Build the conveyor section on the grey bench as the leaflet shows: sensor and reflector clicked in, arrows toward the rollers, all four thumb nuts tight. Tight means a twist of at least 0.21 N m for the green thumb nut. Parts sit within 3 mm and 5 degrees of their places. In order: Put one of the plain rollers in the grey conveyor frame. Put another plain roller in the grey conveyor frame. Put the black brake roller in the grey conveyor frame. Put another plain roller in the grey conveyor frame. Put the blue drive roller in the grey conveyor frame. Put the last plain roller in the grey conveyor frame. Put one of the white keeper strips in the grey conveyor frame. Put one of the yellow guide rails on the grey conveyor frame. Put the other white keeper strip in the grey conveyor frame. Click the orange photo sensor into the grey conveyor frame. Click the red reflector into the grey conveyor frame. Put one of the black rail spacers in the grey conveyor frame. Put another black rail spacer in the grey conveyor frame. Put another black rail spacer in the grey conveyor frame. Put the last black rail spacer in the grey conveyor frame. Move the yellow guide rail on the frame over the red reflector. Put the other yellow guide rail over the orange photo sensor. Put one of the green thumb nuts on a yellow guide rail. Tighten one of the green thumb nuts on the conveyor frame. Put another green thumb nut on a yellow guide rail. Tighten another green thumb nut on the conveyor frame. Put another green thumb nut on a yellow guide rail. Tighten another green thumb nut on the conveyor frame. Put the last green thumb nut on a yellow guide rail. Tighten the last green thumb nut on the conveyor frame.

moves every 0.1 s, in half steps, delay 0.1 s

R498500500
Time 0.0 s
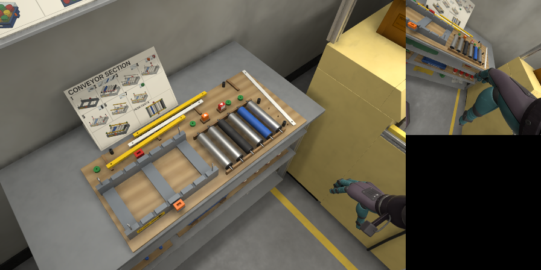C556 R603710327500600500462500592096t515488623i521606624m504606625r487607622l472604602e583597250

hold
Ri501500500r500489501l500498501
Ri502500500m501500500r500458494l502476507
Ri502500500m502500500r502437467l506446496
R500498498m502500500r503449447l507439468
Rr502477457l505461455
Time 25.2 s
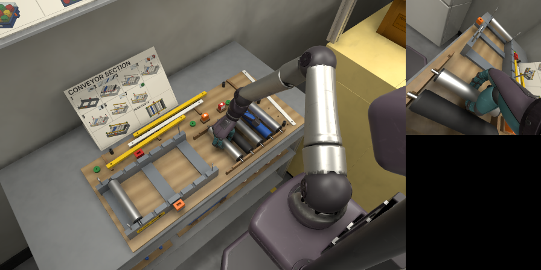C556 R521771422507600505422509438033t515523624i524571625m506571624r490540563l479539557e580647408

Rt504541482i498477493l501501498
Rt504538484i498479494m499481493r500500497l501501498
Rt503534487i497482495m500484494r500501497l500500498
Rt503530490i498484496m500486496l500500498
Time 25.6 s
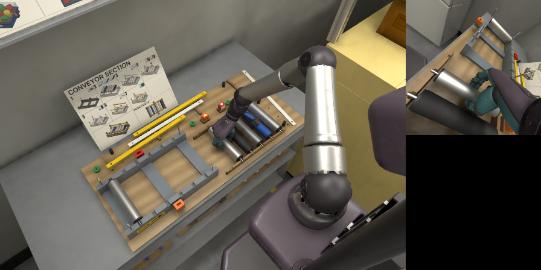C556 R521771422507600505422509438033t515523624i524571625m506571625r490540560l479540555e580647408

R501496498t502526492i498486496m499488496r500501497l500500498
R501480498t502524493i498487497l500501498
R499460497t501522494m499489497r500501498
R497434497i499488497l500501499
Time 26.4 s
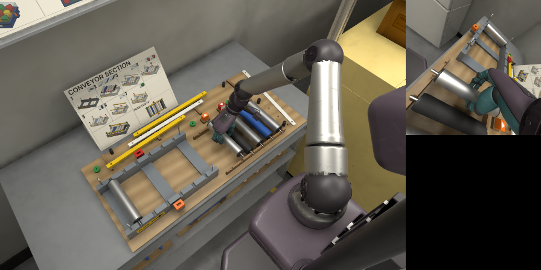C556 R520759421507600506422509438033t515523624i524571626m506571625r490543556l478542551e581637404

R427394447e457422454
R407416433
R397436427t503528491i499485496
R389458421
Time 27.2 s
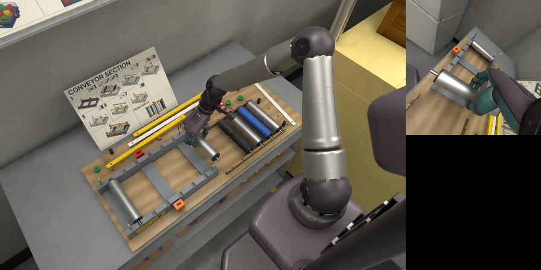C556 R492737402507600505422509438033t515523624i524571626m506571625r490543556l478542551e564621393

R382510417t502523493i498488496
R383516415i499488497
R384522416
R387530420t503527492i498486497m499488496
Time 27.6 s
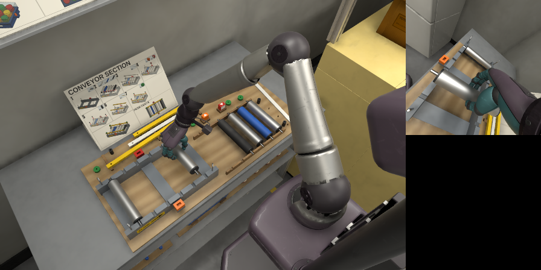C556 R473739389507600505422509438033t515523624i524571625m506571625r490543556l478542551e549623391

R391542421t503529491i498485496m499487495
R404558432
R421570442t503528491
R448570461
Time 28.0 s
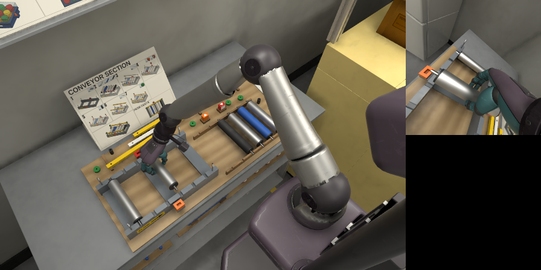C556 R455745377508600505422509438033t515523624i524571626m506571625r490543556l478542551e533630387

R473560477
R492538490
hold
R503506499
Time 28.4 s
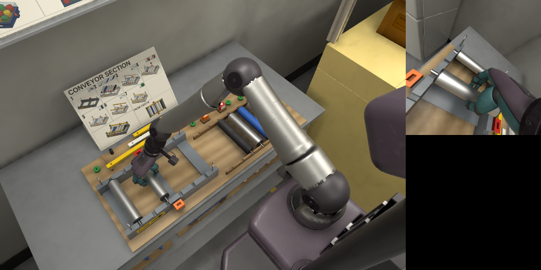C556 R448756372507600505422509438033t515523624i524570625m506571625r490543556l478542551e525638387

R503500499
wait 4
R504496500
hold
hold
R504496502
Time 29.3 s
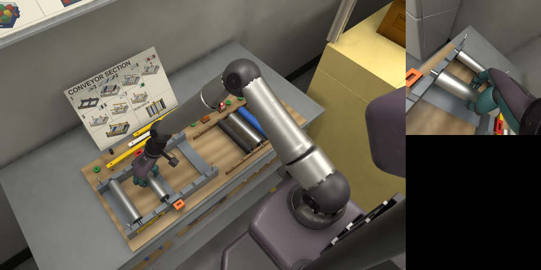C556 R448757371507600505422509438033t515523624i524570625m506571625r490543556l478542551e525639387

hold
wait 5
R503506497
R503516497500502500500
R503524497
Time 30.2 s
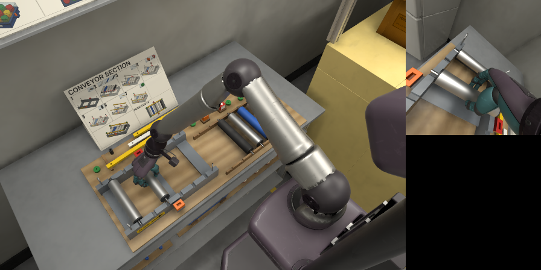C556 R448757372507600505422509438033t515523624i524570625m506571625r490543556l478542551e525639387

R503524499
R503524499
R502522501
hold
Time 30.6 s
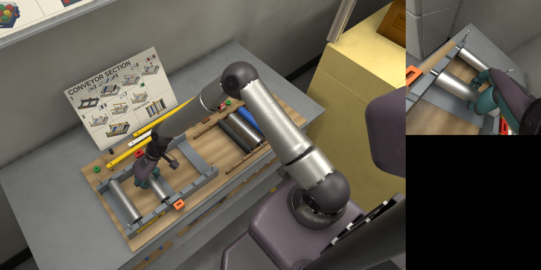C556 R448762371507600505422509439033t515523624i524570625m506571625r490543556l478542551e524642388

R503508499
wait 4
Rt502521494i498489497m500491497
Rt501507498i499496499m500497499
R503500499t500499500i500501500m500501500
Rt500497500i501503500m500503500
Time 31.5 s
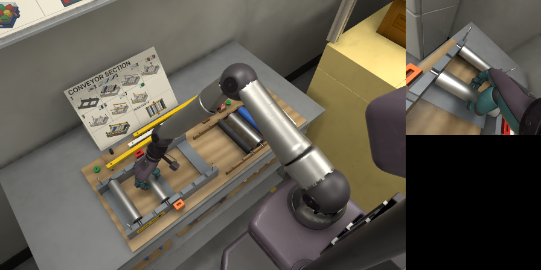C556 R448763371507600505422509439034t515522624i523571625m506571625r490543556l478542551e523644388

Rt500497500i500504500m500504500
Ri500503500
Rm499500500
Rm500499500r500499504l501498502
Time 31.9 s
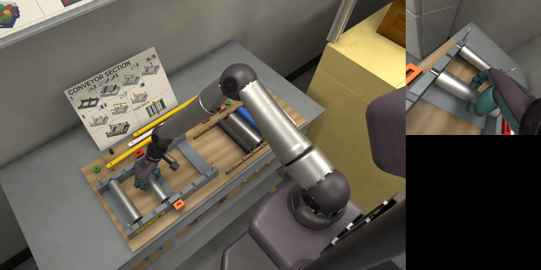C556 R448764371507600505422509439041t515518624i524575625m506575625r490543556l478542551e523644388

Rl501497503
Rr500498507l500498505
Rt500501500
Ri500499500r499501503l500499503
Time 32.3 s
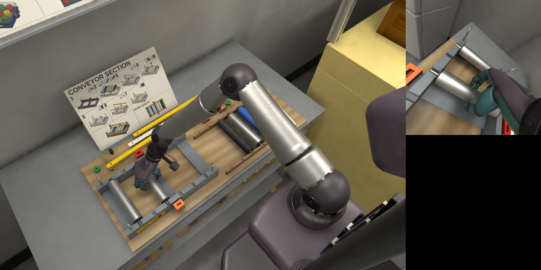C556 R448764371507600505422509439042t515518624i524575625m506574625r490542560l479539554e523644388

Rr500500502l501500502
R503494499r500500502
R503478499l500500502e498482490
R504462500r500499501
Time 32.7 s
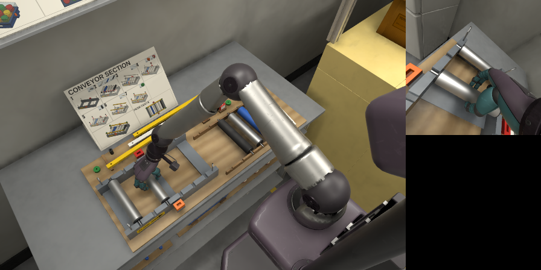C556 R448763371507600505422509439040t515519624i524574625m506574625r490541565l479539558e523644388

R513456506r500499501
R526462516i500501500m500501500
R552470535
R577478553
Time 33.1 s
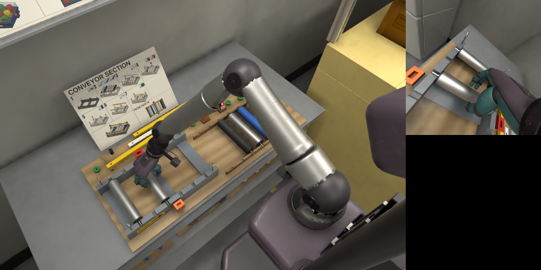C556 R450757373507600506422509439041t515519624i524575625m506575625r490540566l478538559e525639387

R601484568
R614490577500498500500t500499500
R621494582
R623496583
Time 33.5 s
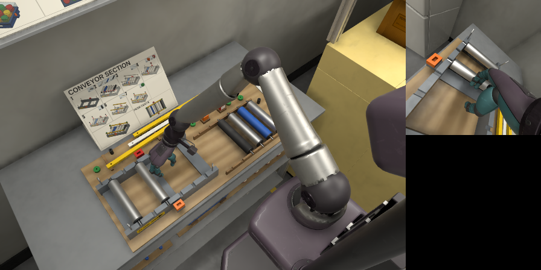C556 R465755384507600506422509438041t515519624i524575625m506575625r490540566l478538559e537635393

R625498583
R626498584
R626500584
R625500583m500501500e591498517
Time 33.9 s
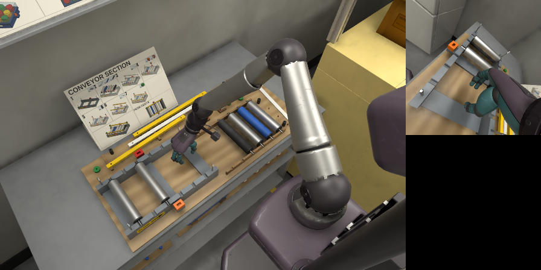C556 R484755397507600506422509438042t515518624i524575625m506575625r490540566l478538559e554634400

R625500583
R623502583
R624504585
R625506583i500501500
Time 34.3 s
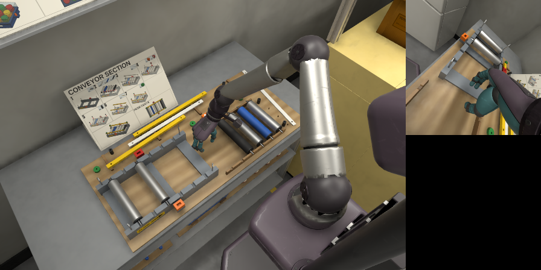C556 R504755411507600506422509438042t515518624i524575625m506576625r490540566l478538559e569634402

R623506583
R619510581
R606514571
R590518559500498500500
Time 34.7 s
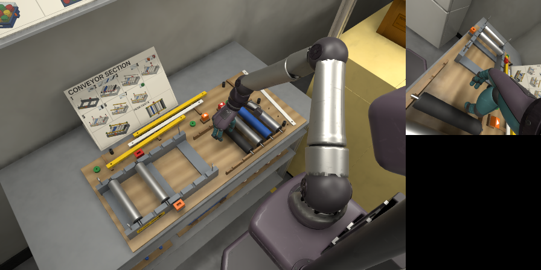C556 R523757424507600506422509438043t515518624i524576625m506576625r490540566l478538559e582636403

R561522539
R535526520
R514520508
hold
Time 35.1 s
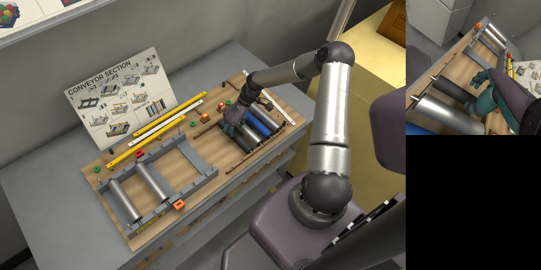C556 R533760431506600505423508437043t515518624i524576625m506576625r490540566l478538559e588641405

hold
R501500498
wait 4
R497498497
hold
hold
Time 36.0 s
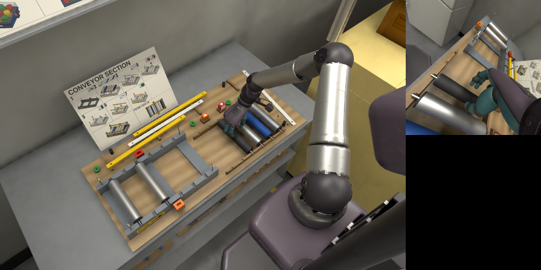C556 R533761431507600505423509437043t515518624i524576625m506576625r490540566l478538559e588642405

hold
hold
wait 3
R501518498
R501534498
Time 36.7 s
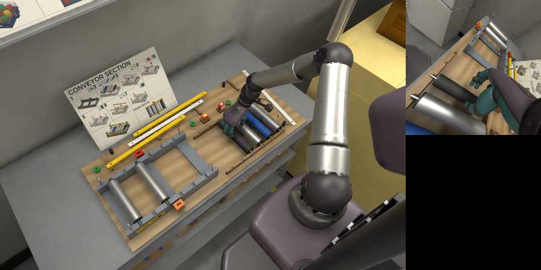C556 R533761431507600505423509437043t515518624i524576625m506576625r490540566l478538559e588642405

R501544498
R502542496
R501536498
R502530496
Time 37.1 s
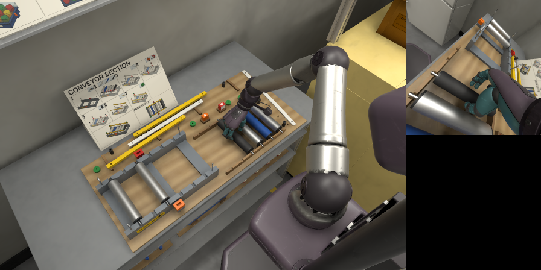C556 R533768431507600505423509437043t515518624i524576625m506576625r490540566l478538559e588646407

R501520498
hold
hold
R501500498t500505500i500495500m500495500
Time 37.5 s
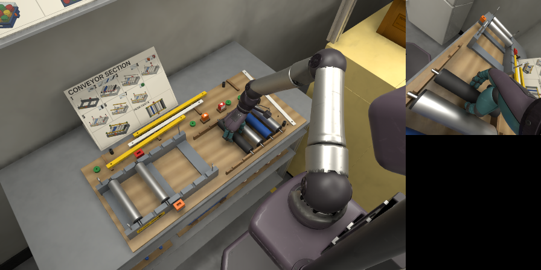C556 R533771431507600505423509437043t515518624i524576625m506576625r490540566l478538559e587650408

hold
Ri500495500
Rt501506499i500496499m500497499
Rt502523494i499488497m500490497r500500498l501501498
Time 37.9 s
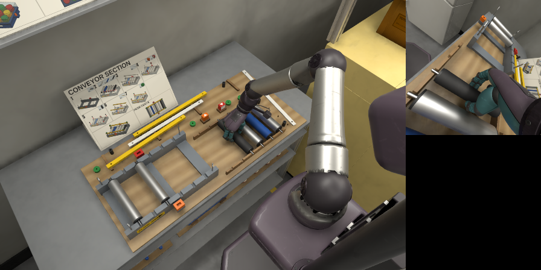C556 R533771431507600505423509437037t515521624i524572626m506573625r490540566l478538559e587650408

Rt504538485i498481494m499482493r500500497
Rt505542482i497478493m499480492l501501497
Rt505542482i497477493m499479492r500500497
Rr500500497l500500498
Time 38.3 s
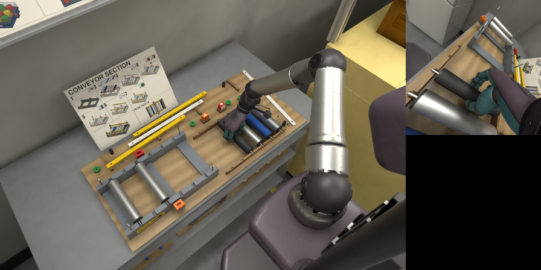C556 R533771431507600506423509437032t515524624i523571625m506571625r490540563l479540556e588650408

Rt505540483i498478493r500500497l500500498
Rt505537485i498480494m500482493r500500497l500500498
Rt504534487i498482495m500484494l500501498
Rt503531489i498484496m500486495r500501497l500501498
R501496498t503527492i499486497m499487496l500501498
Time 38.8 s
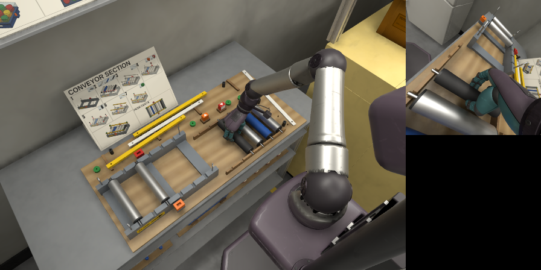C556 R533771431507600505423509437033t515523624i523571625m506571625r490540559l479540554e587650408

R501480498t503526492m499488496
R499462497t503525492i499486497r499501499l500501499
R493442492t502524493i498487497m500489496l500501499
R481432485r499501499
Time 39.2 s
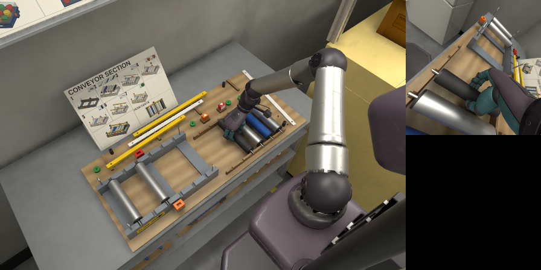C556 R533769431507600506423509437033t515523624i524571625m506571625r490541557l478541552e588648407

R458422472t502525493m500488496r500501499
R434418457t502526492i499486496r500502499e461432475
R416416444t502527491m500487495
R404418436
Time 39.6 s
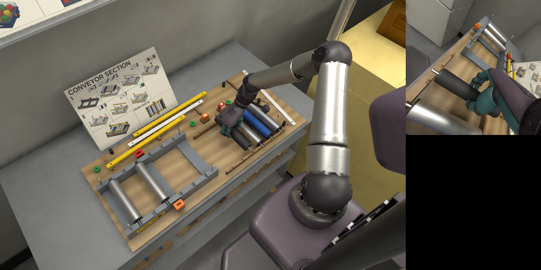C556 R527758428507600506423509437033t515523624i523571625m506571625r490542556l478542551e586639404

R400418434t503529491i498485496
R398420434t503530490m499486495
R397424433
R396432430t503529490
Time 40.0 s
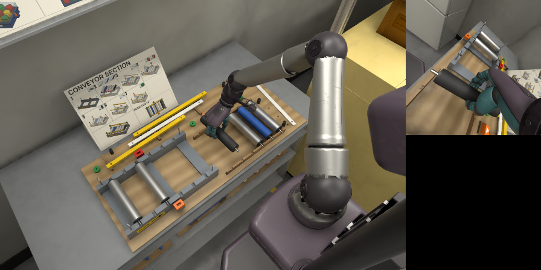C556 R512746418507600506423509437033t514523624i524571625m506571625r490543556l478542551e577628399

R394448429
R396470430
R406506437
R422542449
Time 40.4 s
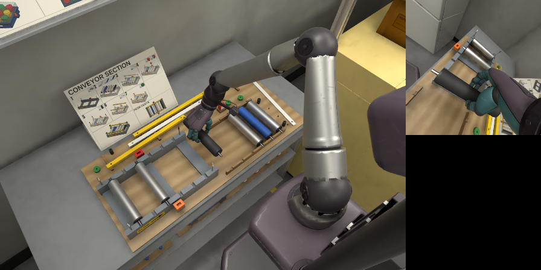C556 R495737407507600506423509437033t514523624i523571625m506571625r490543556l478542551e567623395

R445576462
R465596475
R482590485
R494572493
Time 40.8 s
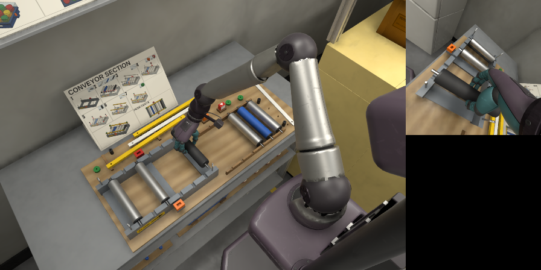C556 R484747400507600505423509437033t514523624i523571625m506571625r490543556l478542551e558629398

R500542496
R501520498
hold
hold
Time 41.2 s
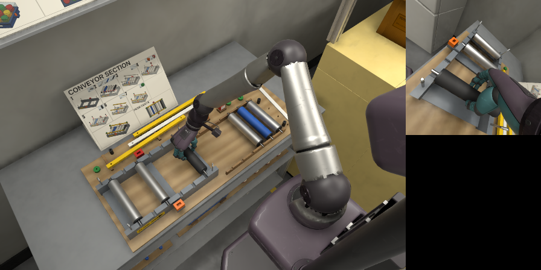C556 R483756400507600505423509437033t514523624i523571625m506571625r490543556l478542551e555636401

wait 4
R503496499
hold
hold
R503496499
hold
R503496499
hold
hold
R503506499500502500500
R503516499
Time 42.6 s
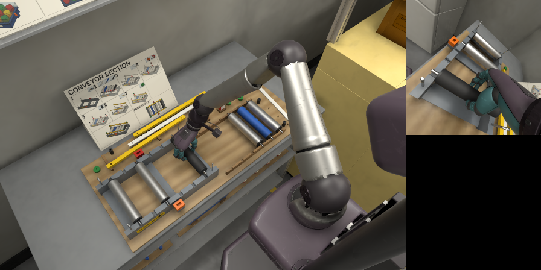C556 R483757400507600506423509437033t514523624i523571625m506571625r490543556l478542551e555637401

R503522499
R503524499
R502524496
R502522496
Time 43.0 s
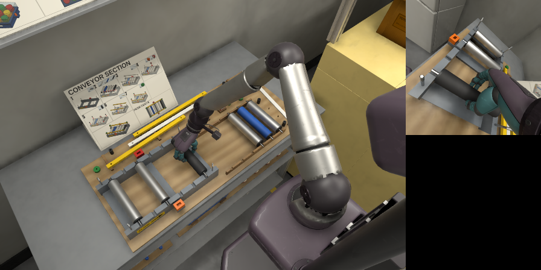C556 R483761400507600505422509438033t514523624i523571625m506571625r490543556l478542551e555639402

R501514498
hold
hold
R503498499
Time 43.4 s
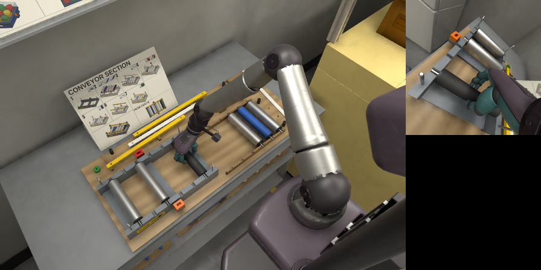C556 R483763400507600505422509438033t514523624i523571625m506571625r490543556l478542551e554642403

hold
hold
R503500499t502515497i499493499m500493498
Rt501500500i500499500m500499500
Rt500498500i500502500m500502500
Rt500496500i500504500m500504500
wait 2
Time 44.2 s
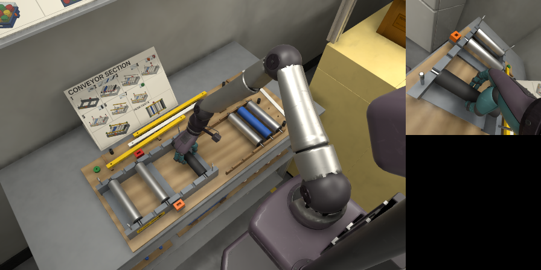C556 R483763399507600505422509438038t514520624i523573626m506573625r490543556l478542551e554642403

Ri500499500m500499500r500498504l500499503
Ri500499500m500499500r500499503
R503494499t501500500r500498507l501498506
R503480499r500499504l500499503
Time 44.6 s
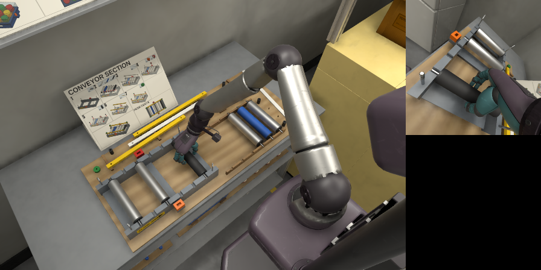C556 R483764400507600505422509438041t514518624i523574626m506574625r490542559l478541553e554642403

R503464499r500500504l500500503
R509458504t500501500r500500502l500500502
R519462511i500501500m500501500r500500502
R543470526
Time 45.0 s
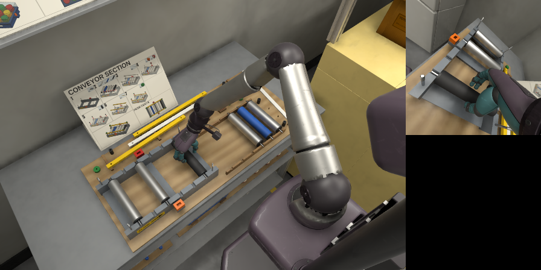C556 R483760400507600506422509438041t515518624i523574626m506574625r490541563l478540557e555639402

R569476542t500499500r500500502l501500501e550480501
R592484560t500499500r500499501
R608488567r500499501
R614494572l500499501
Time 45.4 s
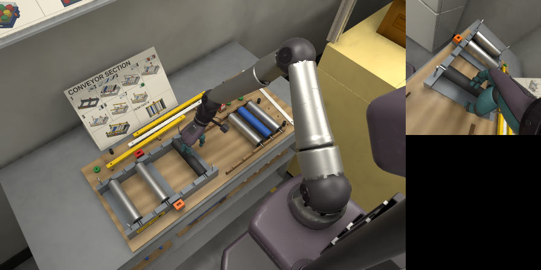C556 R492755406507600506422509438042t515518624i523575626m506575625r490541566l479540559e562635402

R617496576
R617500576
R619502576
R620504575
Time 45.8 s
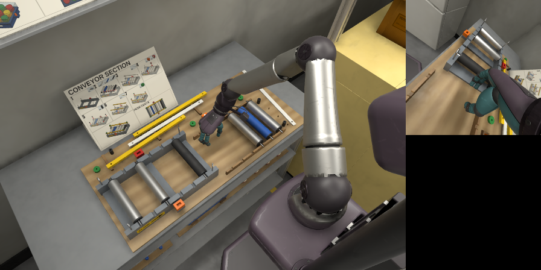C556 R510755418506600506422508438042t515518624i523575626m506575625r490540566l478539560e576635403

R620504575i500501500m500501500
R618506574
R613508571
R599514563
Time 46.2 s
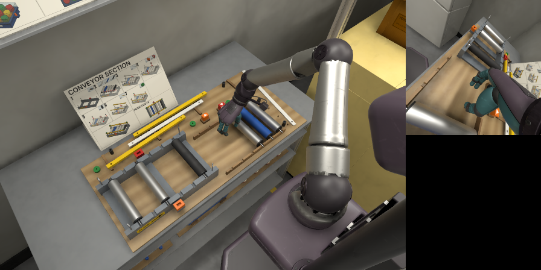C556 R529756430506600505422508438043t515518624i523576626m506576625r490540566l478539560e587638404

R582520551t500499500
R555524534
R531528519
R513520506
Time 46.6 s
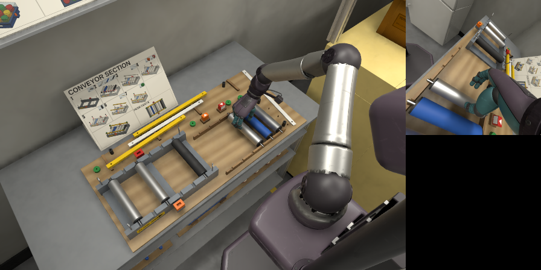C556 R543758439506600505422508438044t515518624i523576626m506576625r490540566l478539560e594643404

hold
hold
hold
hold
hold
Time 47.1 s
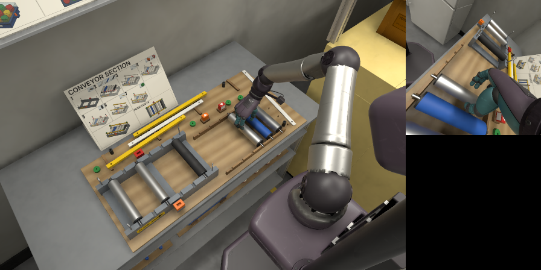C556 R545761440507600505422509438044t515517624i523576626m506576625r490540566l478539560e594645405

hold
R497498497
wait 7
R499516497
R499534497
